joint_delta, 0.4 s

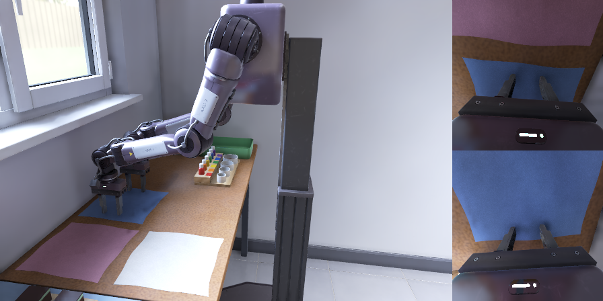R joints 21 -2 -18 57 -16 -76 -55, 522 -91 19, 0 0 -100, 100 -4 0, 50. L joints 20 -8 -13 55 11 -76 91, 531 98 20, 0 0 -100, 100 -5 0, 50. Torso joints 884. Base. Camera -46 1045 606, 16 -93 -33, -99 -17 1

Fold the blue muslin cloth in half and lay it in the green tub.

R499501498493501509500500 L501503500489478510521500 B500500500
